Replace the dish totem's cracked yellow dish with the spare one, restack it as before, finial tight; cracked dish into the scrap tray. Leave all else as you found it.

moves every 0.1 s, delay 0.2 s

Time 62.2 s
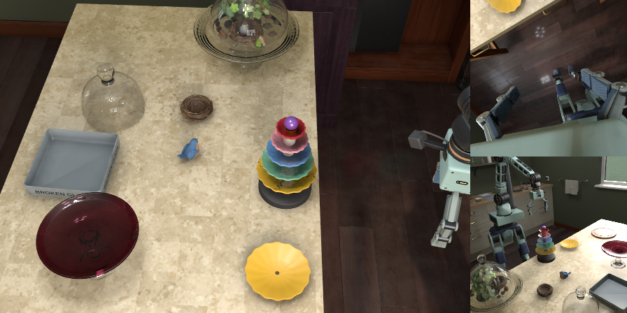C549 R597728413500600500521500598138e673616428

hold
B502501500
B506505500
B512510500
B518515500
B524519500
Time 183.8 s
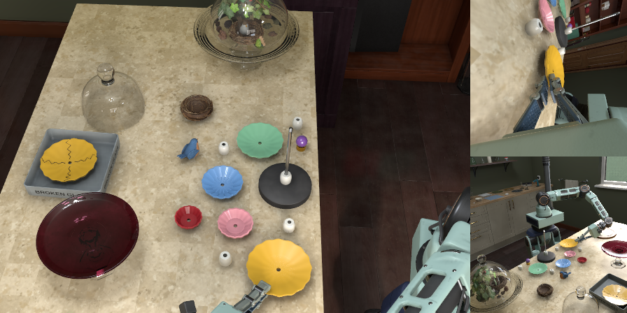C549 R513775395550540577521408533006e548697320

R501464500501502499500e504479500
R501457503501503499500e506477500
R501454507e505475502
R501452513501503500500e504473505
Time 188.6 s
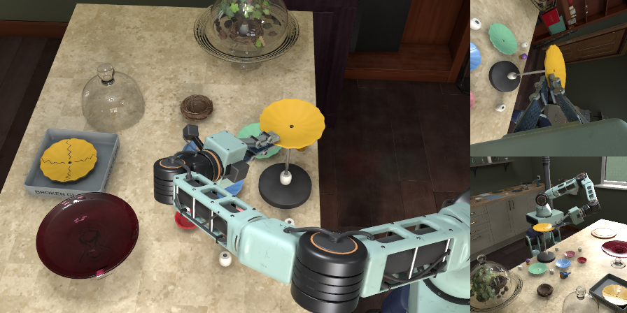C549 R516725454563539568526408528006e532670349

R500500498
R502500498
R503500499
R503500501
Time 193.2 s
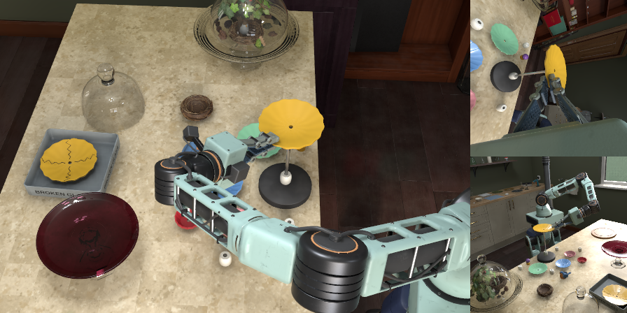C549 R516726455562539568527408529006e532670349

R500502500
R500502500
R500502500
R500502500
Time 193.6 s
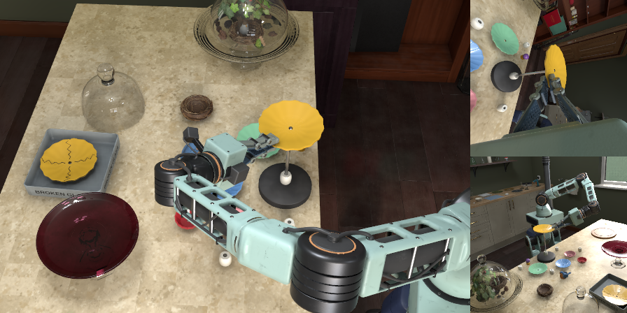C549 R516727455562539568527408529006e531670349

R500502500
R500502500
R500502500
hold
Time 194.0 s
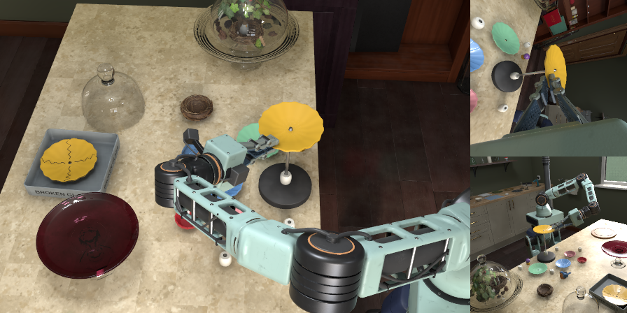C549 R516728455562539568527408529006e531671349

hold
hold
R500507500
R500514500
R500523500
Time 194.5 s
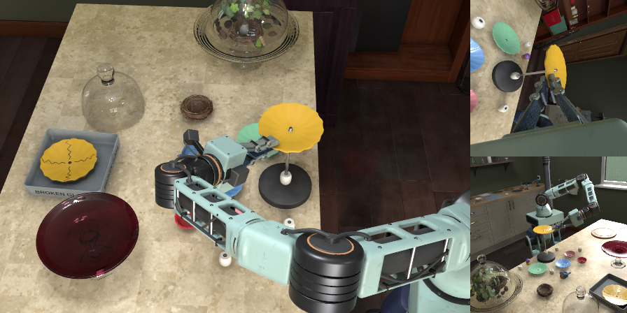C549 R516729455562539568527408529006e531672349

R500529499
R500533499
R500535500
R500537500
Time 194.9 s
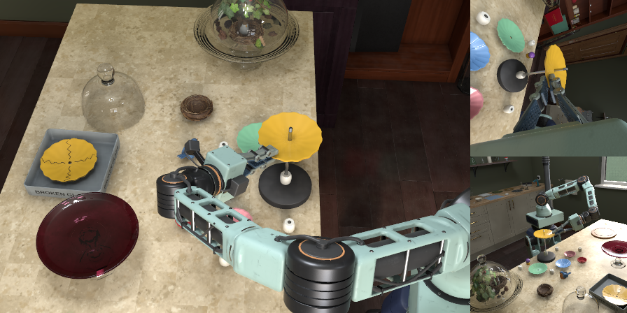C549 R516742455562539568526408528006e528678350

R500536500e492524503
R500533500e494524501
R500531499e495520502
R501523500e496514503
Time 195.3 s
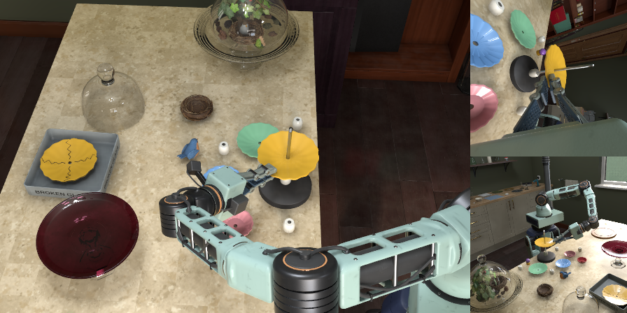C549 R516756455562539568526408529006e525689351

R500515500e498510501
R500507499e499506500
Re500503499
hold
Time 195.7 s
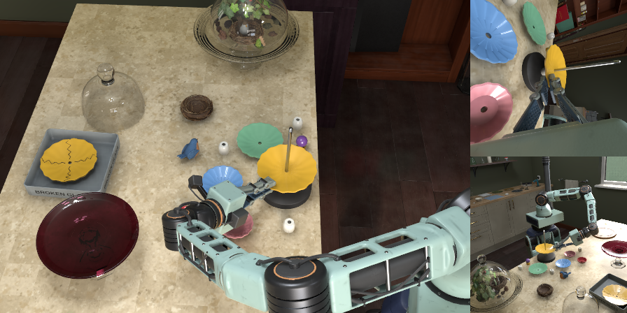C549 R516765455562539568526408529006e523693352

R500499500
R500499500500501500520
hold
hold
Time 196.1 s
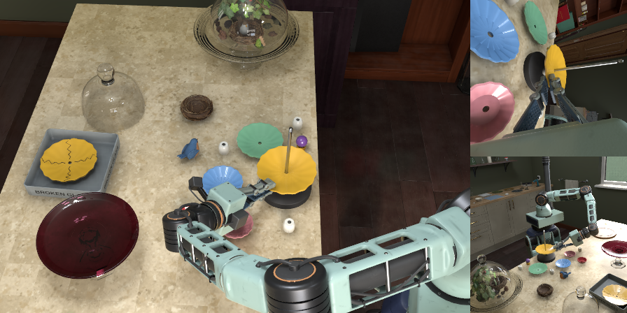C549 R516765455562539568527408529007e523693352

R500501500
R499500499
R494497494
R489493488
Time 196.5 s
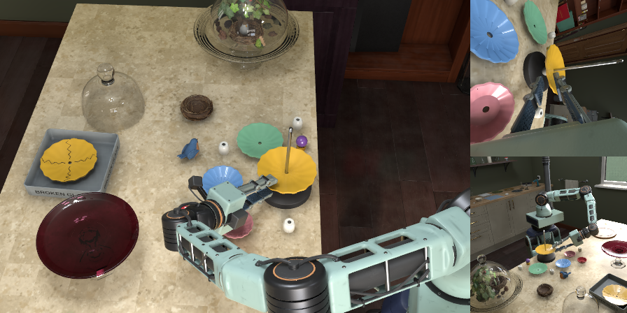C549 R516765455563539567527408529026e523693352

R487491486
R488491488499499501500
R493491493497499505500
R498490497495499509500
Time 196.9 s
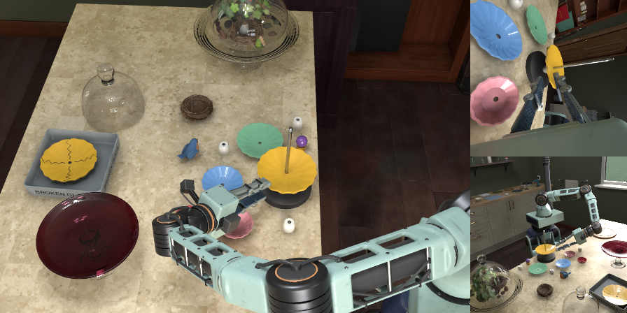C549 R510761449561541568528409530026e524691350

R501490499494498513500
R502490499492498515518
R504491498491498515500
R506493497490499515500
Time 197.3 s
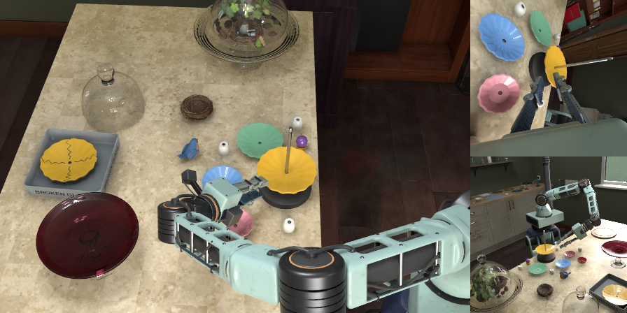C549 R511757448551556565542418539026e529676349

R507495496490499515500
R508498495489499514500
R509500495488500513500
R511502495488501513500
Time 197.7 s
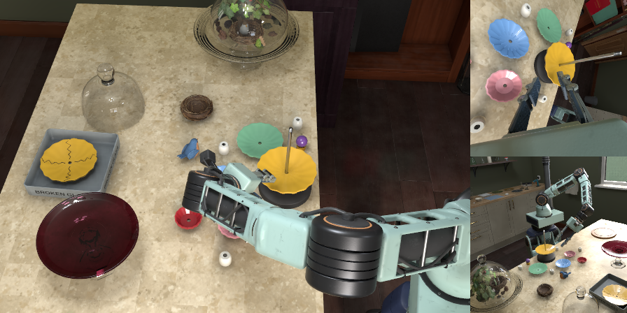C549 R514755447535576555557436551044e538656352

R513504494487501512500
R514506493486501511500
R514507493486501511500
R514507494486501510500e521472536
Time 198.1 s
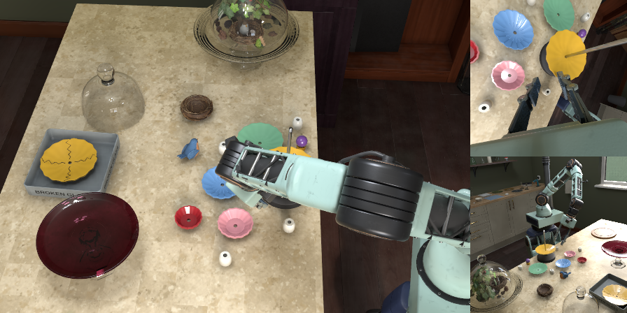C549 R519757444520590538568459561044e547639364

R515507493485501509500e521475539
R515507493484501509500e520479542
R513506493485502507500e517484538
R511505494487502506500e513490532
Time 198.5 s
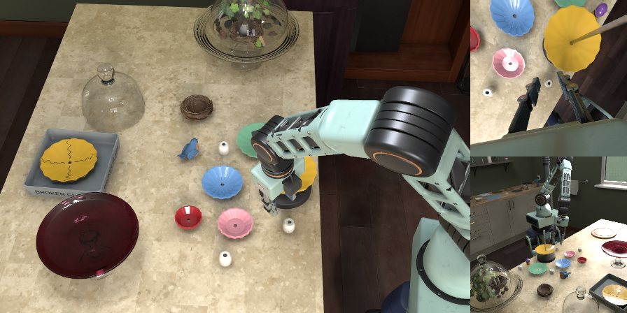C549 R526760441507598516573484566044e557628380

R508504495490501504500e508494523
R506502497494500502500
R502501499497500501500
hold
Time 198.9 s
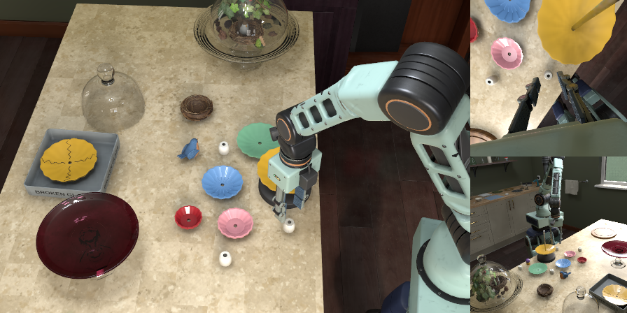C549 R529762439500600501575499566044e561625391

hold
hold
R500506500
R501513500
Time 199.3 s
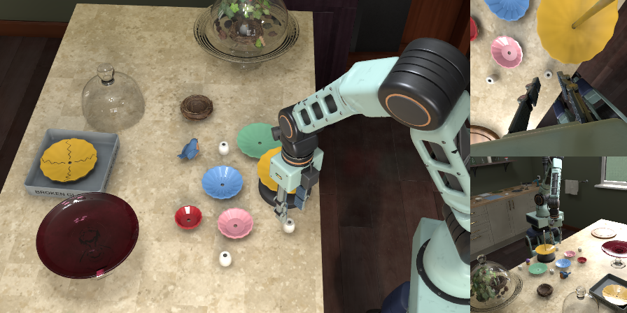C549 R529762439500600500575500566044e561625391

R501519500
R500521499
R500517499
R500511500
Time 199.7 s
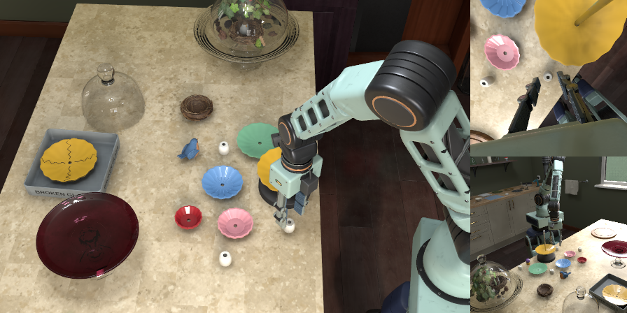C549 R529769439500600500575500566044e555628394

R500505500
R500501500
hold
R500500500500500500476
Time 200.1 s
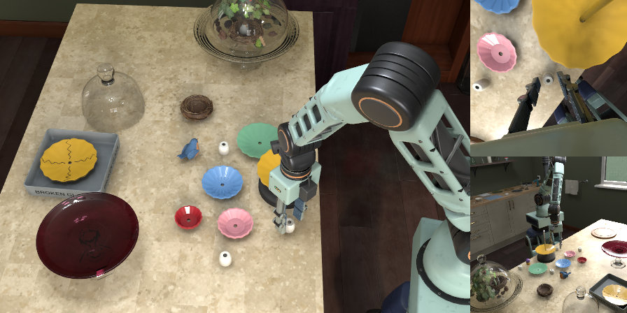C549 R529772439500600500575500566044e553630395

hold
R500500500
hold
hold
hold
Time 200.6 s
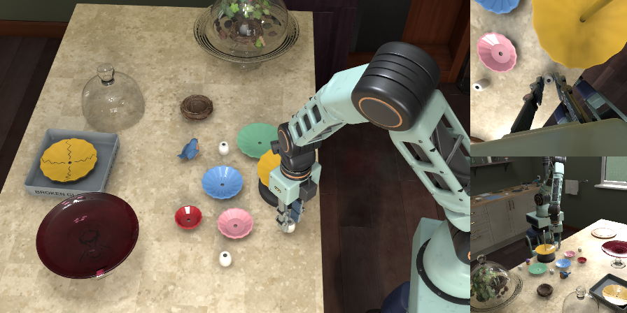C549 R529772439500600500575500566026e553630395

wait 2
R500492500
R500482501
R500471502
R500462504
